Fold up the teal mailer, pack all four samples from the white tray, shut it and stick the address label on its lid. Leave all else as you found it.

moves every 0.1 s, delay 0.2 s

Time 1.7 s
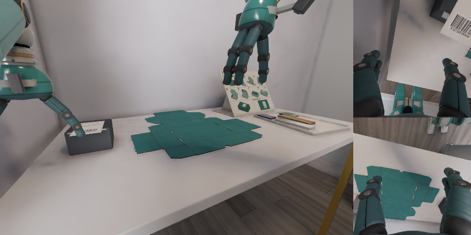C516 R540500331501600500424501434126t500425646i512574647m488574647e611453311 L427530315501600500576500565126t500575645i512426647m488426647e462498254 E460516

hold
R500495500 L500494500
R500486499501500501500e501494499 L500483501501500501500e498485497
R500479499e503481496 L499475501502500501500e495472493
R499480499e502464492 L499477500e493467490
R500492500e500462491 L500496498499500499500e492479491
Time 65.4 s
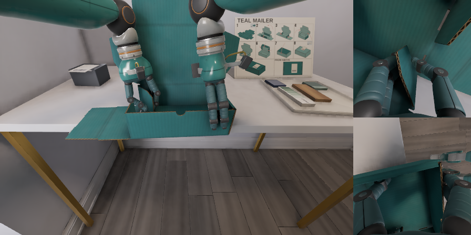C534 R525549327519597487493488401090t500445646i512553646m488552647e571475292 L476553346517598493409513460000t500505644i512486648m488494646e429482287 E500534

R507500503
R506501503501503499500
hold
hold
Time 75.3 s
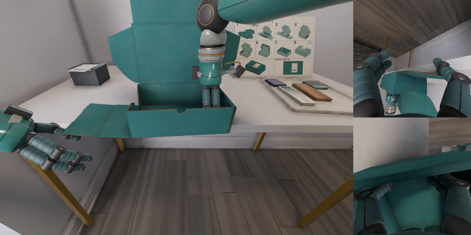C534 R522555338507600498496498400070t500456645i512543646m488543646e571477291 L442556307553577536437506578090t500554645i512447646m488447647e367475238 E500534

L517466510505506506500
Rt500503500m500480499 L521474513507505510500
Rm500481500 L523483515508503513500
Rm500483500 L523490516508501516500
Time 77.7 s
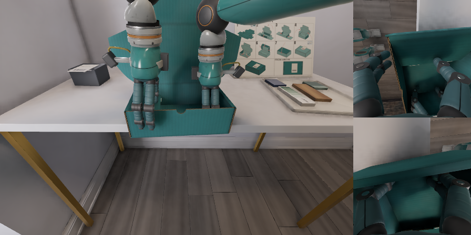C534 R522555339507600499495499400067t500456645i512543646m488538646e571478291 L484543324494600505503495600090t500554646i512447646m488447647e420474286 E500534

Rm500510503 L487511502492490508500
Rt500498501m500511503 L484505501496487505500
Rm500511503 L481500500498485503500
Rm500512503 L481497500500485502500
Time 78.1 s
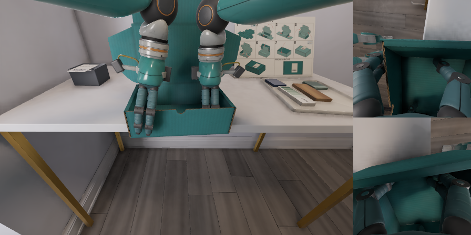C534 R522555339507600499495499400068t500456645i512543646m488539646e570478291 L480548324482598487491511599089t500554646i512447646m488447647e431477288 E500534

Rm500512502 L482498501501488502500t500501500
Rm500511502 L488500502
Rm500510503 Lt500505499
Rt500500499
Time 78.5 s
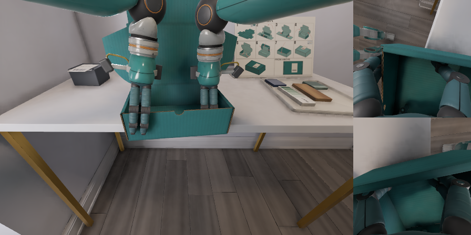C534 R521555339506600499495499400071t500455646i512543646m488543646e570478291 L476547323483597484476512596086t500550646i512447646m488447647e427477287 E500534

Lt500505499
L494499502t500506499
Rt500501500m500510502 L491498502t500506500
L491498502t500507500
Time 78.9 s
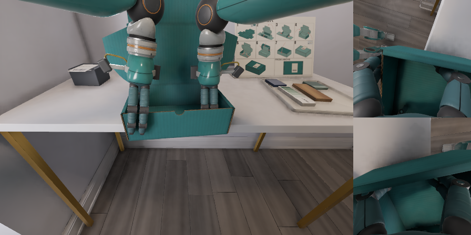C534 R521555339506600498495499400071t500455645i512543646m488543647e570478291 L475547323483597484475512596087t500551645i512447646m488447647e427477287 E500534

R506516497
Lt500508499
Lt500509499
L493500504501498502500
L495501504501501500500t500509499
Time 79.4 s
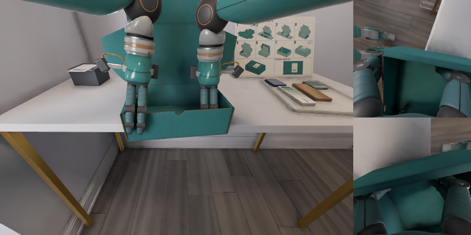C534 R521555339506600498494499400070t500456645i512543646m488543647e570478291 L474547322484597483477513596087t500551646i512447646m488447647e425477287 E500534

L498502504502504499500t500510498
L502503503502506497500
L505504503501506497500t500506499
L505502502501504498500t500500501
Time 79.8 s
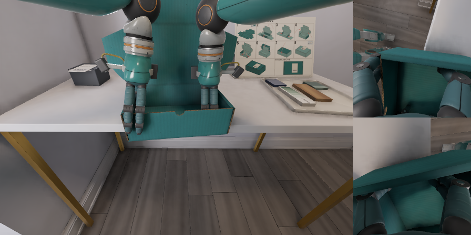C534 R521555339506600498494499400070t500456645i512543646m488543647e570478291 L474547323485598485483512598093t500558645i512447646m488447647e425477287 E500534

L503501501t500495501
Rm500509501 Lt500494501
Lt500495500
Lt500497500
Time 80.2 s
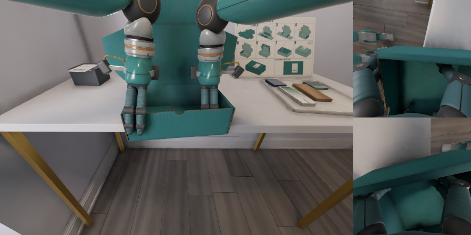C534 R521555339506600498494498400070t500456645i512543646m488543647e570478291 L476548323487598487488511599094t500558645i512447646m488447647e424477287 E500534

hold
hold
Rm500508502 L501500501
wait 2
Rm500508503 L501501501
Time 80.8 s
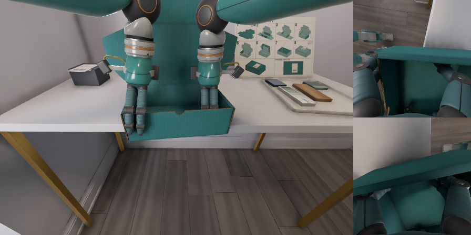C534 R521555339506600499494499400070t500456645i512543646m488544646e570478291 L476548323487598487488511599090t500554645i512447646m488447647e424477287 E500534

hold
L501498500504501499500e493494499
L501491498511502497500
L500486498516502496500
L499485497517502495500
Rt500500501 L499484497517502495500
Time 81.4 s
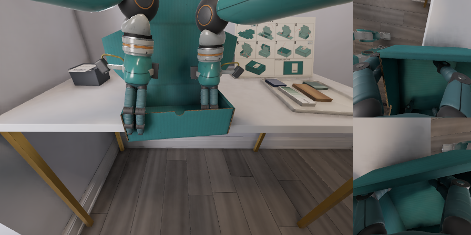C534 R521555339506600498494499400070t500456645i512543646m488544646e570478291 L476546323488599495489503599090t500554645i512447646m488447647e421475286 E500534

L499483497518502495500
Rm500508502 L497486497515498497500
L494492498508492498500
L493500500501489499500
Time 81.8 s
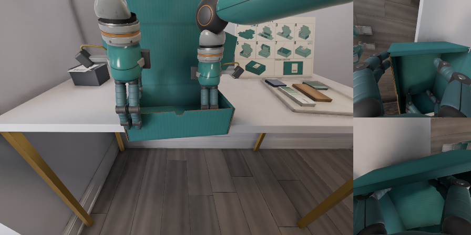C534 R521555339506600499495499400070t500456646i512543646m488543647e570478291 L475539322495597523492477597090t500554645i512447646m488447647e409471282 E500534

L495508502495492499500
L498513502492496499500
Rt500499499 L499515501493498499500
L499518499494499499500
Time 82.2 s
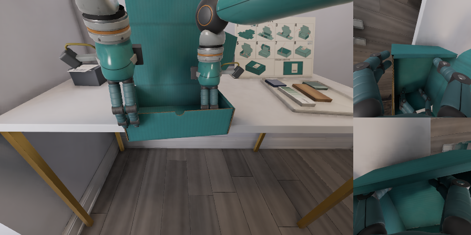C534 R521555339506600499495499400070t500456646i512543646m488543646e570478291 L473538321494596527479473594090t500554645i512447646m488447647e406471281 E500534

L498517500
Lt500496502
Rt500501500 Lt500494503
Rm500511502 Lt500493503
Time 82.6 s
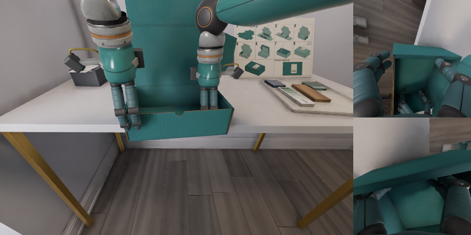C534 R521555339506600499494499400070t500455645i512543646m488541646e570478291 L473539322495597525477475594094t500558644i512447646m488447647e407472281 E500534

Lt500492503
Rm500512502 Lt500492503
R505514500t500492500i500508500m500521501 L497512502494500500500t500491503
R505511499t500481500i500517500m500532499 L498508501496500500500t500491502
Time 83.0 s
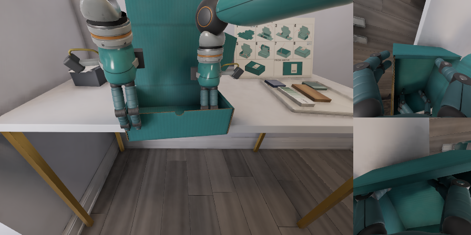C534 R521555339506600499494499400070t500455645i512543646m488541646e570478291 L473539322495596526477473594094t500558645i512447646m488447647e407472281 E500534

R504509499502498497500t500478499i500517500m500537497 L499503500498499500500t500491502
R503507497502497497500t500487499m500537495 L500498499500499501500t500491501
R501504496502497497500t500497500i500505500m500530494 L501495498502499501500
R499498498503497498500t500500501m500508497 L502492500504499501500
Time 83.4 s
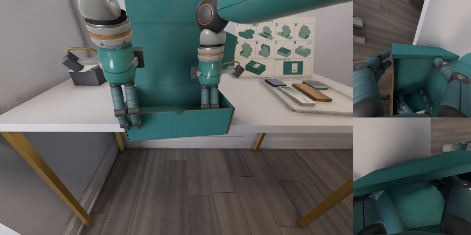C534 R522554339506600499495499400097t500440646i512556647m488553648e570477291 L473538321494596528477471593091t500555646i512447646m488447647e406472281 E500534

R498496499t500502501m500488503 L501494503503499501500t500502499
R499495499500498500500m500482504 L500499505502501501500t500505499
R502498502m500485503 L502502509t500506499
R505500508m500492501 L508503514500501500500t500504499
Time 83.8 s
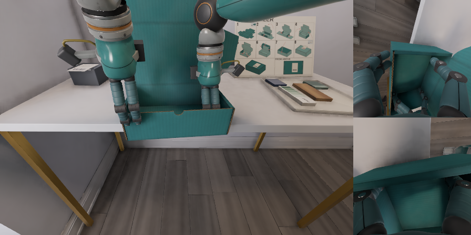C534 R522554338509600501498501400115t500437646i512561647m488577644e571476291 L474535321491594534476465591084t500548647i512447646m488447647e407470281 E500534

R513502513500501500500 L515503518499502500500
R523503515500503500500 L522503520499503500500
R530504516500504500500 L527503522500504500500
R532503517500504500500 L528503522500504500500
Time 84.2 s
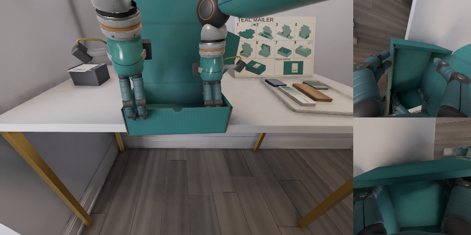C534 R524552342509600501499501400107t500438646i512561647m488562646e571476291 L477535327492594534478465591090t500554646i512447646m488446647e411470283 E500534

R532503517500504500500t500502501i500496501m500496501 L527503522500503500500
R531503516500503500500t500508501i500492501m500491501 L526502522500503500500
R528503516499503500500t500514502i500488502m500487502 L523502521501503500500
R522502517499503500500t500511501i500492501m500492501 L518502520501503499500
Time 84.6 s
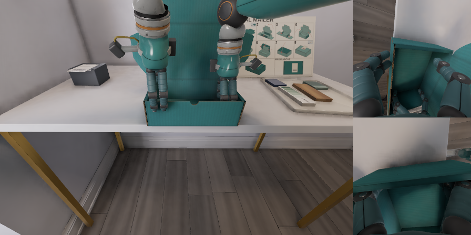C534 R537553350509600501493501400106t500438646i512561647m488561647e574477290 L488535337493594534483465592090t500554645i512447646m488447647e424471287 E500534

R512502513t500504500i500498500m500499500 L511502516
R504502506t500497499i500503499m500504499
Rt500489498i500509499m500510499 L501502501500500500500
R500502499t500489498i500509499
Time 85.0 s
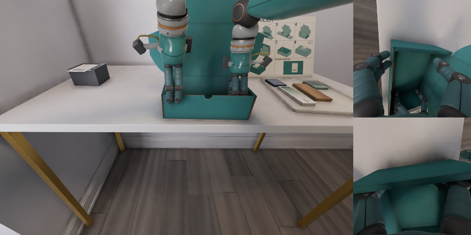C534 R547553357508600499489500401084t500450647i512551648m488551648e571477290 L496535346495593535486465592090t500554645i512447646m488447647e434472289 E500534

Rm500506499
hold
Rt500499500
hold
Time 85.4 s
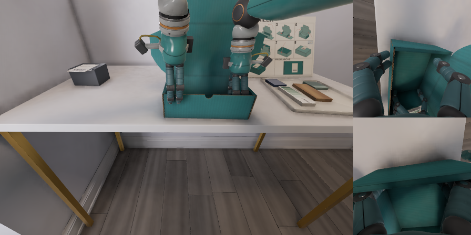C534 R547553357509600500489501401104t500439646i512560647m488560647e571477291 L496535346495593535486464592090t500554645i512447646m488447647e434472289 E500534

R501502498 L499502499
R501502497 L499503499
hold
hold
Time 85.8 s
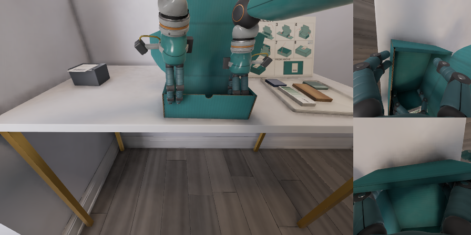C534 R547553357509600500489501401106t500438645i512561647m488561646e571478290 L496535346495593535486464592090t500554645i512447646m488447647e434472289 E500534

hold
R500482497t500508500i500494500m500493500e511486501 L501483495t500494500i500506500m500504500e498487501
R499463494t500513500i500489500m500488500 L503467490499500500500
R498454493i500489500m500488500 L501467491494500500500i500506500m500504500
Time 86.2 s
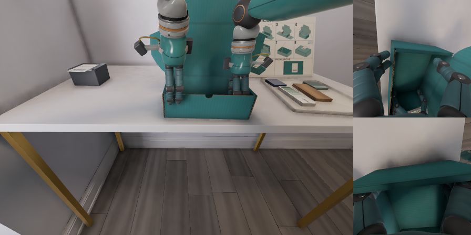C534 R547553356509600499489500401106t500438645i512561647m488561646e572477290 L496535345495594535486465593090t500554645i512447646m488447647e434472289 E500534

R498459492500500501500t500507500i500489500m500488500 L499481494487500499500i500506500m500504500
R502464493500501504500t500504500i500496500m500495500 L497489499483500498500i500506500m500504500
R507471493500504507500t500504500i500496500m500495500 L496495500482500498500t500499500i500506500m500504500
R511483493500510506500t500503500i500500499m500499500 L491496496483500498500t500498500i500505500m500505500
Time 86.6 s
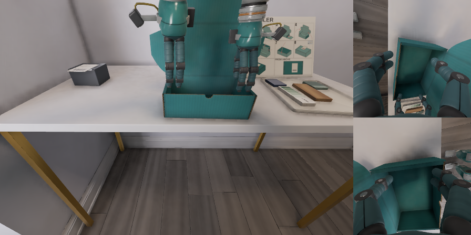C534 R547533353507600501489501401080t500450646i512548647m488547646e580467290 L496523342496597523486476596079t500549645i512454646m488452647e434465289 E500534

R512493494500515504500t500507500i500489499m500489499 L482495491486500498500t500497500i500505500m500505500
R512499495499518502500t500499500i500497500m500498500e513496495 L468495485492500499500t500496500i500505500m500505500
R511501496499519500500t500501500i500498500m500498500 L458497479t500496500i500505500m500505500
R510500496500519500500t500501500m500504501 L454499476t500495500i500505500m500505500
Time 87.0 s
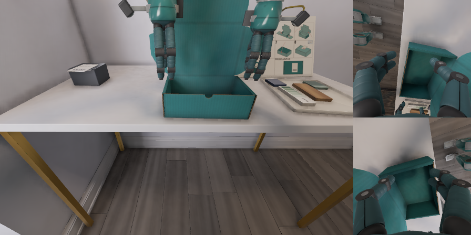C534 R551527350500600500472500404069t500455646i512543646m488540646e589463287 L490521339500600501486499599071t500546645i512460646m488457647e435465289 E500534

R510500496500519500500t500502500i500501500 L454500475t500495500i500505500m500505500e448498484
R511501497500519500500t500501500m500502500 L455502475t500495500i500505500m500505500e451497481
R511501498500519500500 L455502476t500495500i500505500m500505500e454497479
R511502498499518500500 L454504476t500495500i500505500m500505500
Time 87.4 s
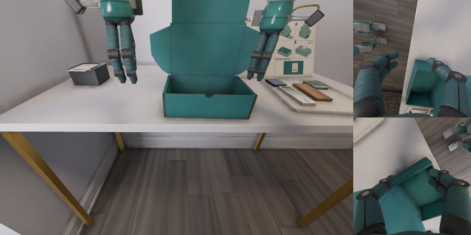C534 R556527349500600500446500416070t500456646i512543646m488543647e594462286 L471520328500600501486499599060t500541645i512466646m488462647e413465284 E500534

R511500499500518500500 L454503476t500495500i500505500m500505500
R511500499500519500500 L455503476499500500500t500495500i500505500m500505500
R511501498500519500500 L455503476t500495500i500505500m500505500
R511501499500519500500 L455504476t500495500i500505500m500506500
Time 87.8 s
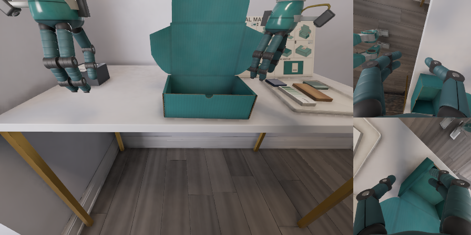C534 R561527348500600500424500435070t500456646i512543646m488543647e597462284 L451521317500600501486499599049t500535645i512471646m488468647e393464273 E500534

R511501500500518500500 L455505476t500495500i500505500m500506500
R510501500499518500500 L455505476t500495500i500504500m500506500
R511501501499519500500 L455505477t500495500i500504500m500506500
R511501501500519500500 L455506476t500495500i500504500m500506500
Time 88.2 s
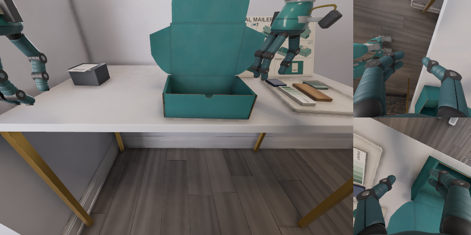C534 R565527348500600500409500459070t500456646i512543646m488543647e600462282 L431523306500600500486500599037t500529645i512477646m488474647e378461257 E500534

R511501501500519500500e504497497 L455506476t500495500i500504500m500506500
R511500501500518500500 L455506476t500495500i500504500m500506500
R510500502500518500500 L458506478t500495500i500504500m500506500
R510501503500519500500 L474504487t500495500i500504500m500506500
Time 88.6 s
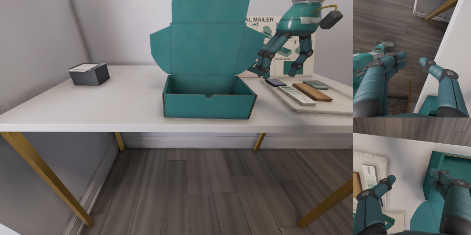C534 R570528348500600500401500487070t500456646i512543646m488543647e602462282 L412526295500600500486500599025t500523645i512481646m488481647e368455239 E500534

R511501503500519500500 L491502496t500495500i500504500m500506500
R511502503500518500500 Lt500495500i500504500m500506500
R511502504500518500500 Lt500495500i500504500m500506499
R510501504500519500500 Lt500495500i500505500m500506499
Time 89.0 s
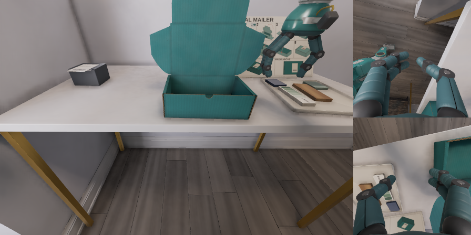C534 R575528350500600500401500515070t500456646i512543646m488543647e602462281 L403527290500600500486500599014t500518645i512486646m488488647e365450228 E500534

R509500503500519500500 Lt500495500i500505500m500506500
R510501503500518500500 Lt500495500i500505500
R512501504500518500500 Lt500495500i500505500
R517501505500517500500 Lt500495500i500504500
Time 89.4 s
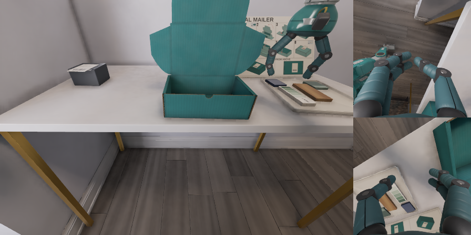C534 R579528351500600500409500542070t500456646i512543646m488543647e603463281 L403527290500600500486500599002t500512645i512491647m488494647e365451228 E500534

R521501506500514500500e499498501 Lt500498499i500502499m500502499
R515501504500508500500 Lt500489494i500509496m500509495
R505500502500503500500 Lt500479487i500517491m500517490
Lt500473482i500522488m500522487
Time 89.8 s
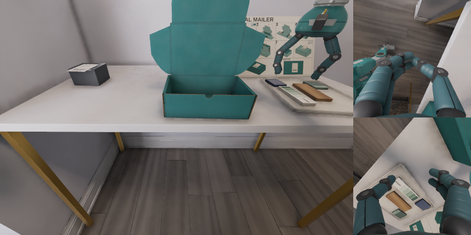C534 R587529354500600500421500562070t500456646i512543646m488543647e602463281 L403527290500600500486500599000t500507645i512495646m488496647e365450228 E500534

Lt500480488i500516492m500517491
Lt500488493i500509495m500511495
Lt500495497i500504498m500505498
L500499500t500501500i500499500m500500499
R500499501 Lt500504501i500497501m500497501
L501499500i500497501
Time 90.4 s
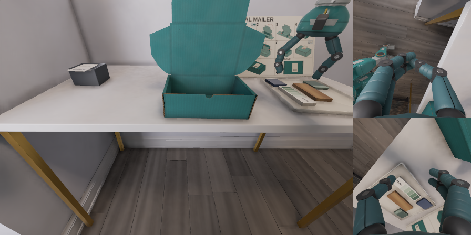C534 R587529354500600500422500563070t500456646i512543646m488543647e602463281 L403527290500600500486500599000t500502642i512499645m488500645e365450228 E500534

hold
L500500500
hold
B502498500
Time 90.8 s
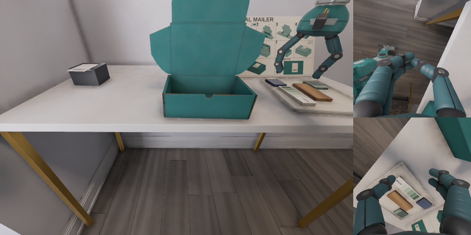C534 R587528354500600500422500563070t500456646i512543646m488543647e602463282 L403527290500600500486500599000t500505643i512496646m488498646e365450228 E500534

B507494500
B515488500
B522482500
Li500501500 B529477499
B534472499
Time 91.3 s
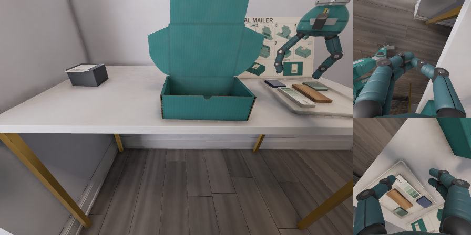C534 R587528354500600500422500563070t500456646i512543646m488543647e602463282 L403527290500600500486500599000t500506643i512496646m488497646e365450229 E500534

B538469500
B541466500
B543465499
B542465499
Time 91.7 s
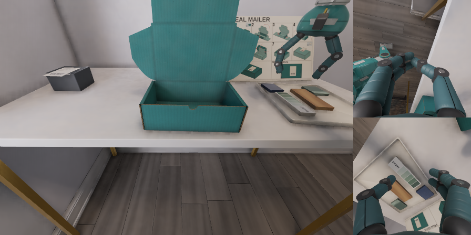C534 R587528354500600500422500563070t500456646i512543646m488543647e602463282 L403527290500600500486500599000t500506643i512496646m488497646e365450228 E500534

B540467500
B538469500
B534473500
B528477500
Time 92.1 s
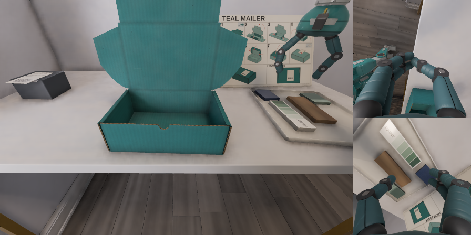C534 R587529354500600500422500563070t500456646i512543646m488543647e602463281 L403527290500600500486500599000t500506643i512496646m488497646e365450228 E500534

B521482500
B514488499
B507495499
hold
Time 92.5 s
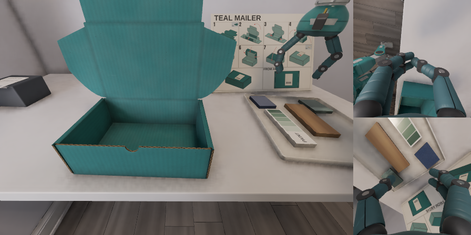C534 R587529354500600499422500563070t500456646i512543646m488543647e601463281 L403527290500600500486500599000t500506643i512496646m488497646e365450228 E500534

Lm500500501
Lt500500501m500501500
Lm500501500
hold
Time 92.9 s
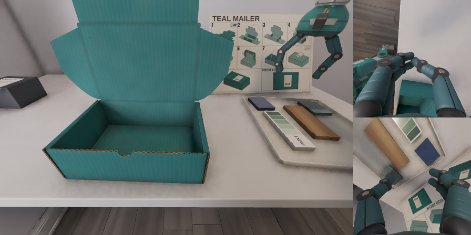C534 R587528354500600500422500563070t500456646i512543646m488543647e602463282 L403527290500600500486500599000t500506643i512496646m488497646e365450228 E500534

Li500501500
hold
hold
hold
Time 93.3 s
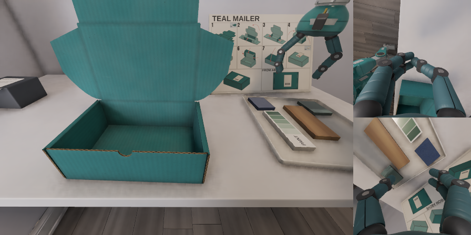C534 R587528354500600500422500563070t500456646i512543646m488543647e602463282 L403527290500600500486500599000t500506644i512496646m488497646e365450228 E500534

E496500
E476501
E446502
E415503
Lt500499500 E397504
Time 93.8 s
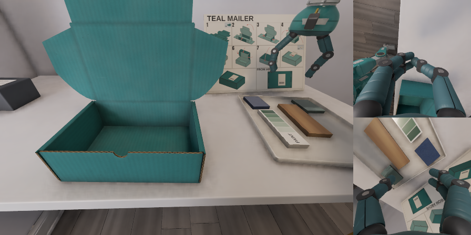C534 R580528358500600500419500558070t500456646i512543646m488543647e599463287 L400527285500600500481500598000t500506644i512496646m488497646e365450221 E497534

E398504
E420503
hold
hold
